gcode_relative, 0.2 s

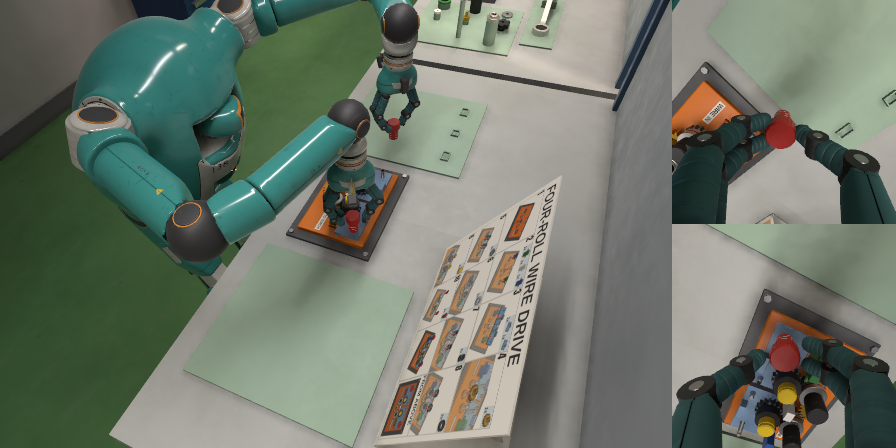R 504 -86 74, 0 0 -100, -88 -47 0, 35, tips 0 -27 145, 12 25 146, -12 25 147. L 497 183 112, -1 0 -100, 71 70 0, 21, tips 0 18 145, 12 -20 146, -12 -20 147. Base. Camera 768 -661 786, -31 57 -76, 91 41 -6

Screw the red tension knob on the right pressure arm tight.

T1 G91 G1 X0.0 Y0.0 Z0.0 A0.0 B0.0 C0.0 S34.7
T2 G91 G1 X2.1 Y-23.4 Z1.7 A0.2 B0.1 C23.3 S6.7
